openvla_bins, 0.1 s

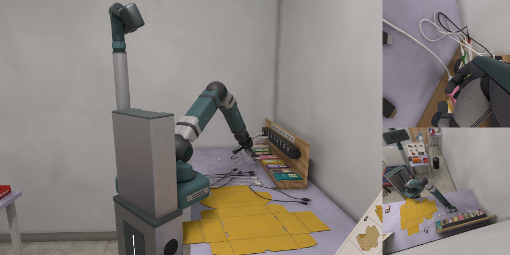R 384 193 1572, 58 80 16, 2 -21 98, 8, tips 18 30 107, 18 63 108, 6 44 75. Base. Camera 580, -3 -98 -20

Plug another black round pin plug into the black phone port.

127 134 113 127 132 129 23 128 128 128 128 128 128 128 128 128 128 128 128
